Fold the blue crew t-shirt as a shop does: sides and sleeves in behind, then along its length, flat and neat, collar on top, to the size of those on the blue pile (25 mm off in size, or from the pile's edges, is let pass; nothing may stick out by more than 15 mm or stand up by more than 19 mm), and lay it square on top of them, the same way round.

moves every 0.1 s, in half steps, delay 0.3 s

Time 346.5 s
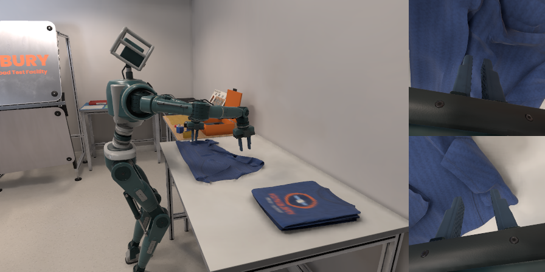C516 R556622596514599504595486528038e494556543 L480632675491600497595509529014e429573727

L523484512501512495500
L526486513501516495500
L530486515501520495500
L532488519501522495500
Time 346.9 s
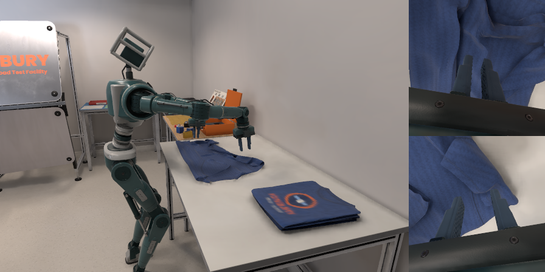C516 R556622596514599504595486528038e494556543 L484627676495600498597505523014e430570727

L532492519501522495500
L520496511501516497500
L506498503
hold
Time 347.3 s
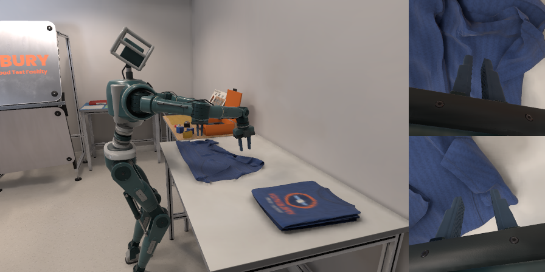C516 R556622596514599504595486528038e494556543 L490624680499600500600501509014e432568726

hold
R503502494501500495493 L515502503500508500513
R505506488502500492500 L531502505502518499500
R505510485502500492500 L537502504502522499500
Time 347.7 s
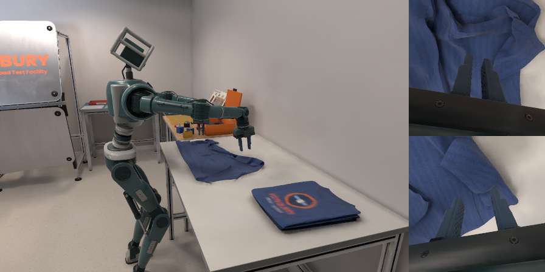C516 R556622595514599504595486528038e494556543 L492624681499600500600501504014e432567726

R506508487502500492500 L537502504503522501500
R508508486502500492500 L536502507503520501500
R506510487502500492500 L534502506503520501500
R507510489502500492500 L531502505501520502500
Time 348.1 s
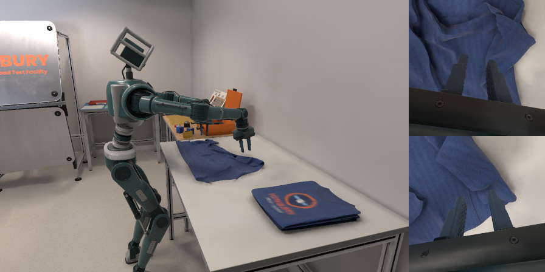C516 R557623593519598505594480528031e492556540 L498624682500600501600500491027e435566723

R506510490503500494500 L531504505501520502500
R506510490503500494500 L529506506502520499500
R506510490502500492500 L527506507503520501500
R506510490502500492500 L527508507503520501500
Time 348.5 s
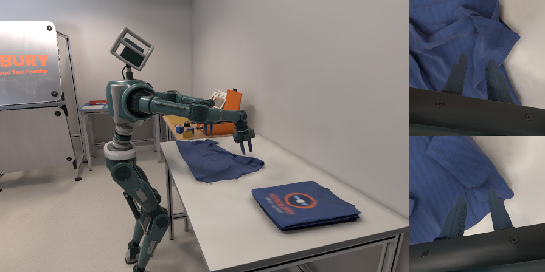C516 R559625590525597507592474528031e491557536 L505625683498600502597502476027e440565718

R506512490502500492500 L529510506503518501500
R504512491503500494500 L526512506501518502500
R504512491503500494500 L525512507502518503500
R505512493502500492500 L525514507502518503500
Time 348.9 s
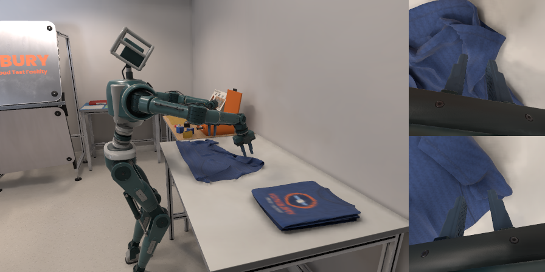C516 R560627588531595509591468527031e490558533 L511627684498600504592503461027e443565712

R505514493500500493500 L525516507502518503500
R505514493501500495500 L522518506502516503500
R503512494503500494500 L520516507503514501500
R501508495 L514510504503510501500
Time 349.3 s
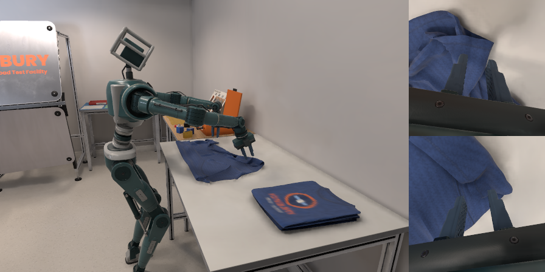C516 R561630586536593511589463527031e488559531 L517630686496600505586506449027e447565705

hold
hold
hold
R501510502 L500510500
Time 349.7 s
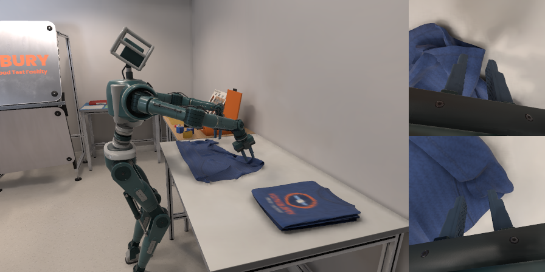C516 R562632585539591512587459526031e487561529 L521633686495600507581508442027e450566696

R503518501 L502518499
R503522501 L502522499
R503518501 L503520498
R503516498 L502518499
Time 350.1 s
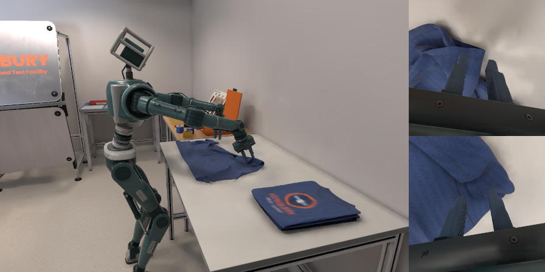C516 R562633585539591512588459526031e487561530 L520634686495600507581508442027e450566695

R504514500 L502518499
R504512502 L502516499
R505508501 L502514499
R504504500 L500510500
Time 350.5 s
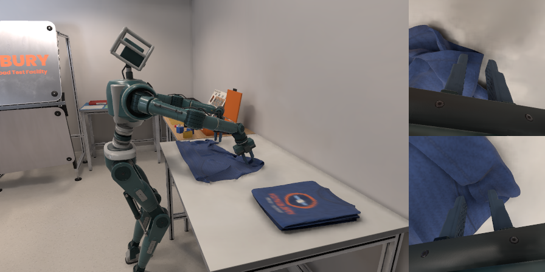C516 R563637585539591512588459526031e488563531 L521638686495600507581508442027e451568692

R505502501 L499510498
R505502501 L500508500
R506502503 L500508500
R508502502 L500506500
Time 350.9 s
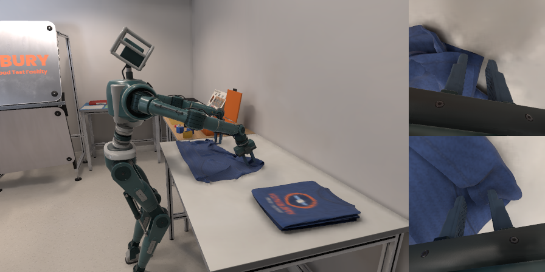C516 R564639585539591512587459526031e488564532 L521641686495600507581508442027e451569689

R508502502 L500506500
R505500501
L500502500
hold
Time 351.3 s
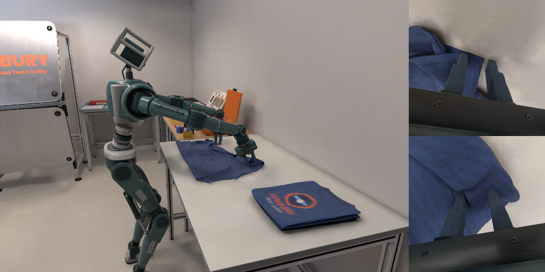C516 R565639586539591512588459526031e489564534 L521643686495600507581508442027e451570688

hold
R500502500500500500497 L500500500500500500497
hold
R500504500 L500500500500500500497
R500504500500500500497
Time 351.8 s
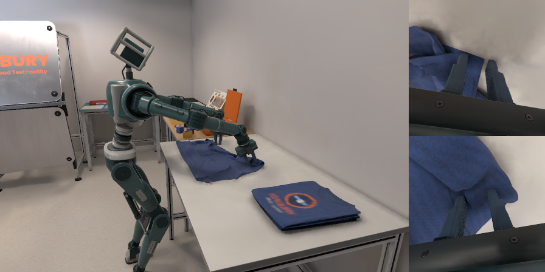C516 R566639586539591512588459526031e489564535 L521643686495600507581508442025e451570688

R500504500 L500500500500500500497
R500504500500500500497
R500504500 L500502500500500500497
R500504500500500500497
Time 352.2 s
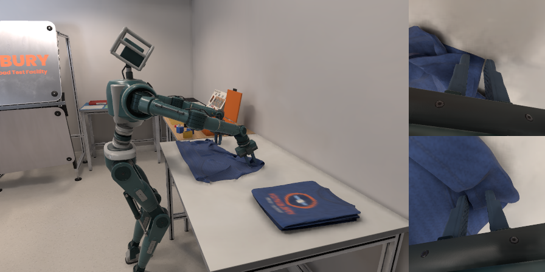C516 R566640586539591512588459526025e489565535 L521643686495600507581508442019e451570688

L500502500500500500497
R500502500500500500497
L500500500500500500497
R500500500500500500497
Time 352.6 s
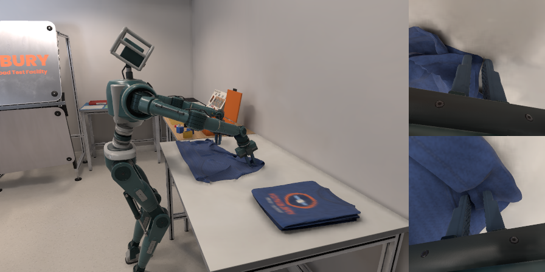C516 R566641586539591512588459526019e489565535 L521643686495600507581508442014e451570688

L500502500500500500497
R502500499500500500497
L500502500500500500497
R500500500500500500495
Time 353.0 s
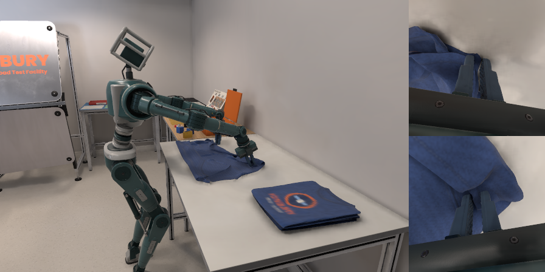C516 R566641586539591512588459526013e489565535 L521643686495600507581508442007e451570688

R498500501500500500495
R500500500
hold
hold
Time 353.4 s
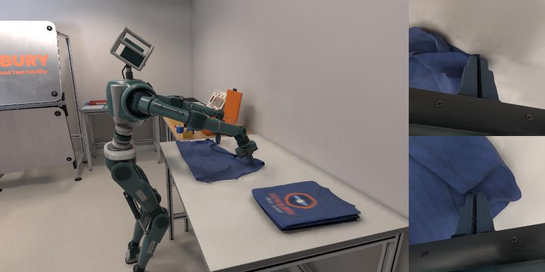C516 R566641586539591512587459526003e489565535 L521643686495600507581508442003e451570688

R497492499 L501488502498498497500
R497486499 L502474503498496492500
R497482499 L501466506499494491500
R496482500 L501468506499492494500
R496482500 L502474508499490494500
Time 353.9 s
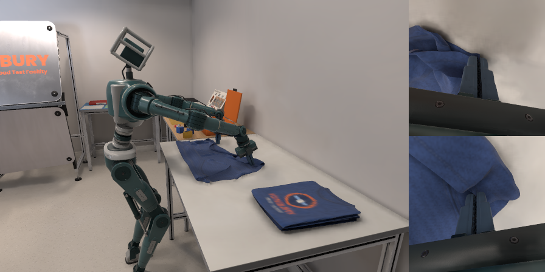C516 R565639586539591512588459526003e489564534 L521640686498600507582506443003e450570694

R496484500 L501480509498490492500
R496486500 L502484511499486491500
R496486500 L504488514500484493500
R496488500 L506490518499480494500
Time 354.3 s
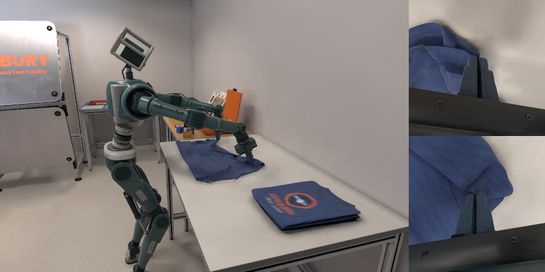C516 R564636586539591512587459526003e488563533 L521635688502600506585501448003e448568700

R496488500499500503500 L505490520499476494500
R496488500 L502492524499474494500
R494490501499500503500 L503492526498474492500
R496490500 L503494526498472492500
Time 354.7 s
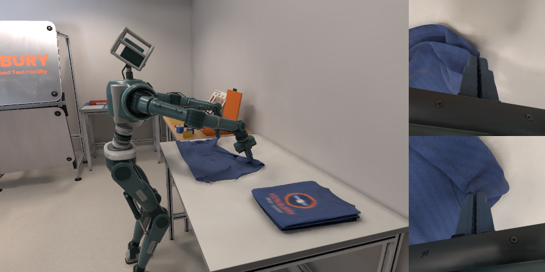C516 R563633586539591512588460526003e488562531 L522632691507600506592496460003e447566705

R496490500499500503500 L505496525498472492500
R496490500 L505498525499474494500
R496488500499500503500 L503498526499474494500
R494486501499500503500 L504500523496476493500
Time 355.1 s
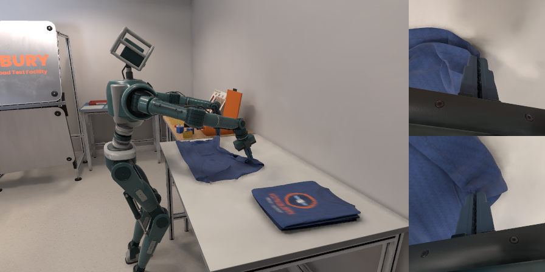C516 R562631586537592511588462527003e488560531 L523630697512599507598490482003e444566710

R494486501499500503500 L505502520496478493500
R494488501 L505504520496480493500
R494488501499500503500 L505504520496480493500
R495486499 L504504519496480493500
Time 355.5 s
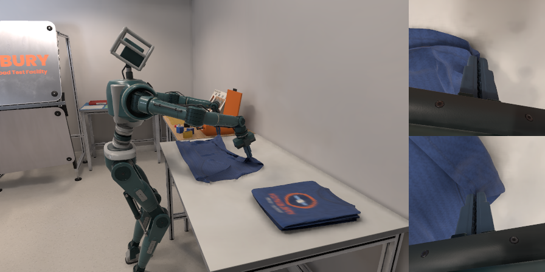C516 R561628586535593511589463527003e488560531 L524630702514599507599486498003e443566712

R495484499498500501500 L505506520496482493500
R494484501498500501500 L507508519497482495500
R494486501499500503500 L506510518497484495500
R496492500 L502506508498490497500
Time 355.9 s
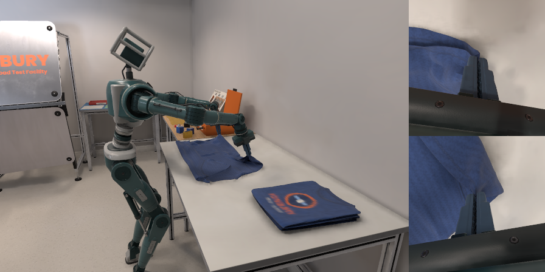C516 R560625586534594510590465527003e488558530 L525631706518598506597481514003e442567714

hold
hold
L500500500
hold
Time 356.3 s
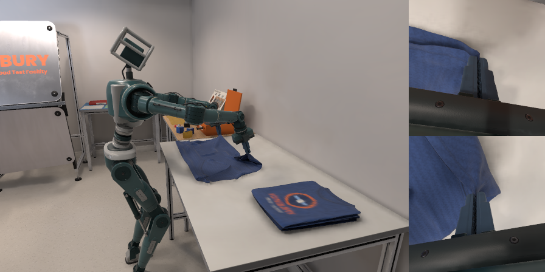C516 R559623586533594510590466527003e487557529 L526633709521598506595478523003e441568715

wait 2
L503504505
L505506509499498498500
L507510512501496497500
L509512516501496497500
L509512516501496497500
L509510516500496496500
